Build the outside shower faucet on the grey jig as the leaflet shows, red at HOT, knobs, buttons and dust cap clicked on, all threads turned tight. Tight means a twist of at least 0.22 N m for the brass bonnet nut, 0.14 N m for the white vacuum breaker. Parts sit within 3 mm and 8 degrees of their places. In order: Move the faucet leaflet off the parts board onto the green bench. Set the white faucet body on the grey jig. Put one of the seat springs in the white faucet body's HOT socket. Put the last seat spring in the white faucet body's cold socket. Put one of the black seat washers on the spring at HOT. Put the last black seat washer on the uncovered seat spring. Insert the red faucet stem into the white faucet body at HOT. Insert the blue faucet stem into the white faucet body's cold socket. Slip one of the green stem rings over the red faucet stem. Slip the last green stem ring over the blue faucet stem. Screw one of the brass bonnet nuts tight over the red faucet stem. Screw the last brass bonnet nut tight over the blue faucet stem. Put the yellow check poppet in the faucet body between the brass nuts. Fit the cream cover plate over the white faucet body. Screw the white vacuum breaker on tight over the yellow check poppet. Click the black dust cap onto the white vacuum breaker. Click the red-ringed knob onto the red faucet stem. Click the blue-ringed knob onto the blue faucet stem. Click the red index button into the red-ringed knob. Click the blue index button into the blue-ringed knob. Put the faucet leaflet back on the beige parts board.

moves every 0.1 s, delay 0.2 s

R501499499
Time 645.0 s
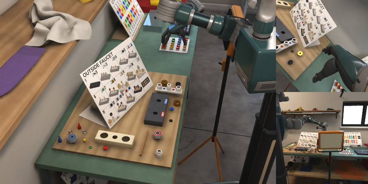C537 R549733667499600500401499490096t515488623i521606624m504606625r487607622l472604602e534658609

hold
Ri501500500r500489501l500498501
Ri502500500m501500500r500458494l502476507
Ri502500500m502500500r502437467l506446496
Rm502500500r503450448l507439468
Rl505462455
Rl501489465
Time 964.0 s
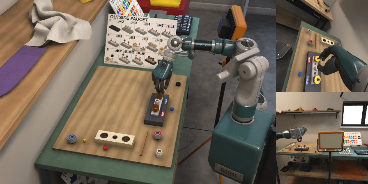C537 R530746576500600500449500414023t515528624i523566625m506566625r490540566l478539559e620701591

R509517464500463500500
R508516464500463500500
R508515465499462499500
R508515466499462499500e467499499
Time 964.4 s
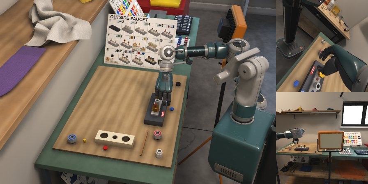C537 R534753562500600500498500400025t515527624i523567625m506567625r490540566l478539560e611702592

R508515467499463500500
R507514467500463500500
R506512467500463500500
R503511466500462500500
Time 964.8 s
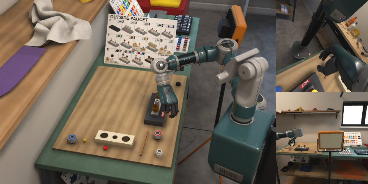C537 R537759548500600500549500413025t515527624i523567625m506567625r490540566l478539560e598702592

R502509466499463500500
R499507465500463499500
R497505466500463499500e453497483
R492502466500462500500
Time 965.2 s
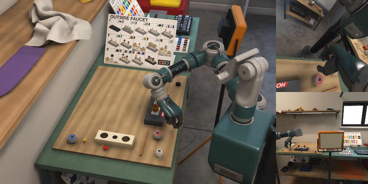C537 R538763535500600500586499449025t515527624i523567625m506567625r490540566l478539560e581703588

R488499468499463500500
R482498472499463500500e453484468
R476498478500463500500e456467461
R470498485500463500500e461461457
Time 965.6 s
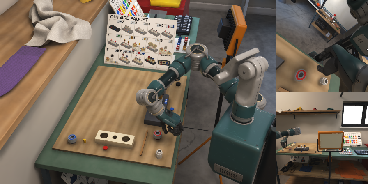C537 R534764523501600499600499499025t515527624i523567625m506567625r490540566l478539560e561700577

R467498490500463500500e468465457
R466499496500463500500e476478465
R465499500500462501500e482490474
R464499502500462500500
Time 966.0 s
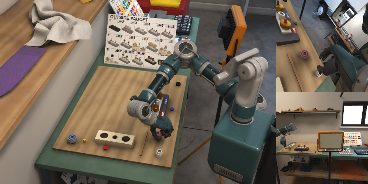C537 R521763518501600500587499549025t515527624i523567625m506567625r490540566l478539560e547686560

R463499502500462500500
R463499502500463500500
R462500502499463501500
R461499502499463501500
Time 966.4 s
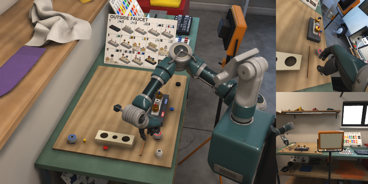C537 R504763520501600500545499589025t515527624i523567625m506567625r490540566l478539560e542686554

R460500503500463501500
R461499503500465501500
R462500503500467501500
R463500503500470501500
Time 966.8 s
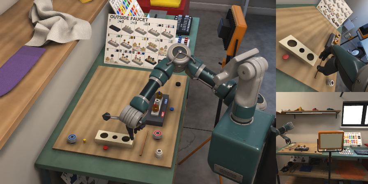C537 R490763521501600500502500600025t515527624i523567625m506567625r490540566l478539560e541686552

R464500503499473501500
R466500502499476500500
R467500503499478500500
R464500503500482501500
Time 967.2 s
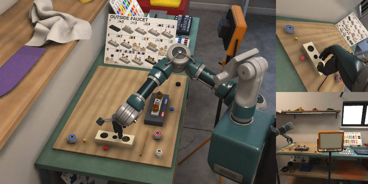C537 R475763522501600500464500593025t515527624i523567625m506567625r490540566l478539560e541686552

R459500504500486501500
R455501503
R453501504499497501500e481526482
R455503503e482536483
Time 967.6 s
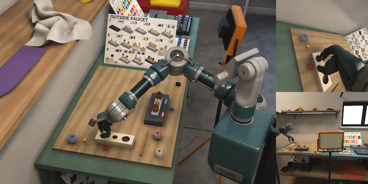C537 R459763523502600501446500584025t515527624i523567625m506567625r490540566l478539560e538690549

R461506505e483540483
R470511505e485536482
R478514505500501501500e491531485
R487517504e494528490
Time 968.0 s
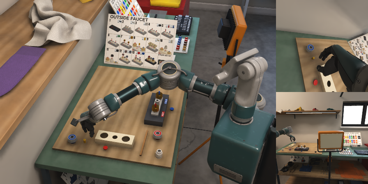C537 R443765525501600500445501583025t515527624i523567625m506567625r490540566l478539560e531704541

R494516504
R499510502e499514499
hold
hold
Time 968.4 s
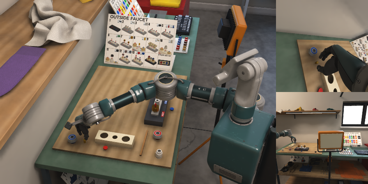C537 R439771526501600500445500584025t515527624i523567625m506567625r490540566l478539560e529712539

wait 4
R501500500
hold
hold
hold
R501506501
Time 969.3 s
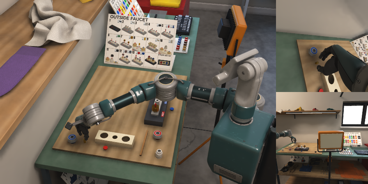C537 R439771527500600500446500584025t515527624i523567625m506567625r490540566l478539560e530712539

R501512502
R501515502
R501514501t500503500i500497500m500497500e501523500
R501512500t500505500i500495500m500495500
R502510501t500505500i500495500m500495500
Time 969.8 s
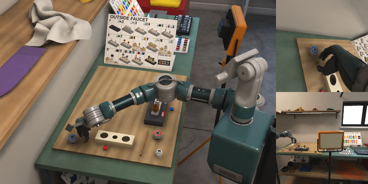C537 R439775528500600500446500584025t515527624i523567625m506567625r490540566l478539560e530717539

R501504500t500504500i500495500m500495500
Rt500504500i500495500m500495500
Rt500504500i500495500m500495500
Rt500504500i500494500m500495500
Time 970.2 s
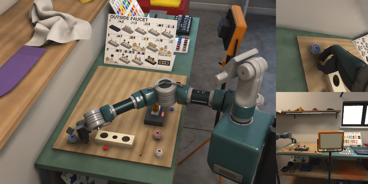C537 R439779528500600500446500584013t515532624i523561626m506560625r490540566l478539560e530720539

Rt500504500i500494500m500495500
Rt500499500i500499500m500494500
Rt501503499i500497499m500499499
Rt501509497i499496498m500499498r500500498l501500499
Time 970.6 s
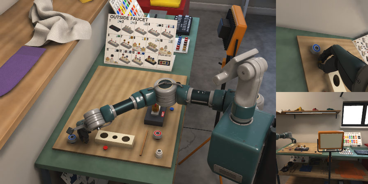C537 R439779528500600500446500584005t515535625i524556626m506554626r490540566l478539560e530720539

Rt501511497r500500497l501500497
Rt501509497m500498498
Ri499495498m499496499r500500497l501500497
Rt501507498i499494498r500500497
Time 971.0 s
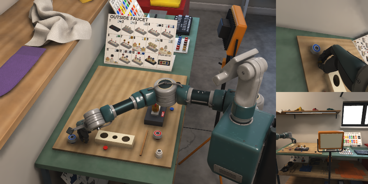C537 R439779528500600500446500584003t515537624i524556626m507555625r490540564l479539558e530720539

Rl500500498
R501494499m500498499r500500497l500500498
R501484499500501500500
R506473502500503500500t502507498r500501497l500501498
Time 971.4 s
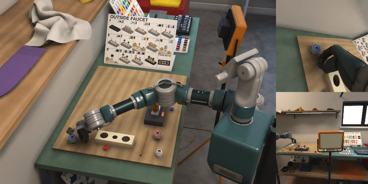C537 R439779528500600500446500584002t514537624i524555626m506553625r490540561l479539555e530720539

R514468508500504500500
R526469516500505500500
R537476524500505500500t502508498i498493498r500501498l500501499
R546484528500506500500t502509497i498493497m500498499
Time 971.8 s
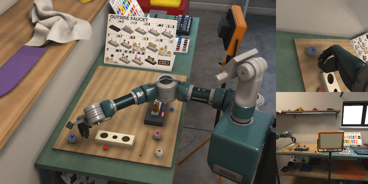C537 R442768530500600500449500586002t515537624i524555626m506553625r490541558l478540553e533713546

R549489530500507500500t502511497i498492497m500497499r500501499l500501499
R550493529500507500500r500501499l500501499e534499542
R549494530500507499500
R549495530499507499500m500497498r499501499
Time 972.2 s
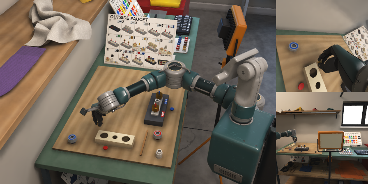C537 R460762542499600500457499590001t515538624i524555626m506553625r490542557l478541552e545710564

R549494530499507499500
R550494529500506499500
R550493529500506499500
R549494529
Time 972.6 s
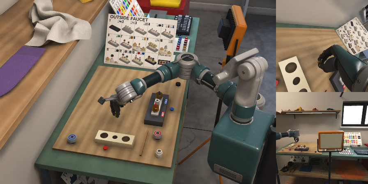C537 R479760554499600500465500594001t515538624i524555626m506553625r490543556l478542551e561709578

R549494530500502499500
R548494529
R546494527
R542495525
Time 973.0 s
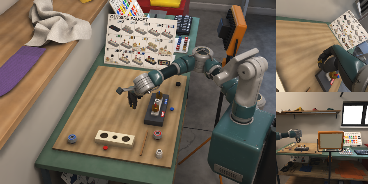C537 R499757567500600500469500595001t515538624i524555626m506553625r489543556l478542551e581708588

R537496522t503508497m500498499
R532498519t502506498i498493498m500499500
R527500516
R520503513t502507498
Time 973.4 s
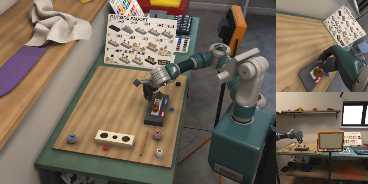C537 R515756578500600500469500595002t515538624i524555626m506553625r489543556l478542551e599708592

R513506509i498493497
R507507505
hold
hold
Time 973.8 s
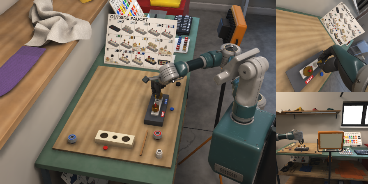C537 R522757583500600500469500595002t515537624i524555626m506553625r489543556l478542551e607709593

hold
hold
R500500499
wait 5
R500499498
hold
hold
hold
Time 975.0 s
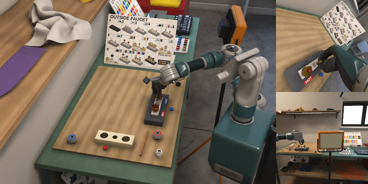C537 R522758584500600500469500595002t515537624i524555626m506553625r489543556l478542551e607709593

hold
R501501498
R501502498
R501504498
R501504498
R501504498
R501504499
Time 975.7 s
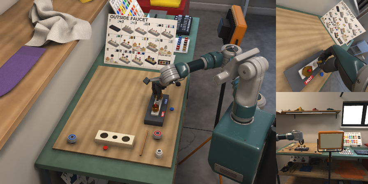C537 R523759583500600500470500595002t515537624i524555626m506553625r489543556l478542551e607710593

R500505499
R500505499
R500505498
R500504498
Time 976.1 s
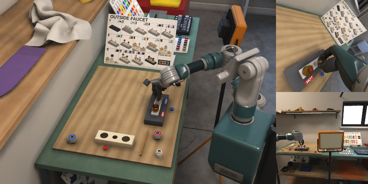C537 R523761584500600500470500595002t515537624i524555626m506553625r489543556l478542551e607711593

hold
hold
Rt502504499i499496499m500499500
R500499498t500499500i500499500m500499500
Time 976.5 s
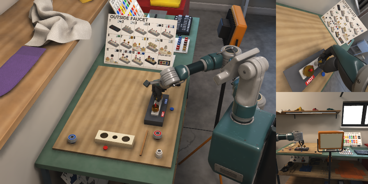C537 R523763584500600500470500595002t515537624i524555626m506553625r489543556l478542551e607711593

Ri500501500m500501500
R500497498t500498500i500501500m500502500
R500491498t500498500i500502500m500503500
R500483498t500497500i500503500m500504500
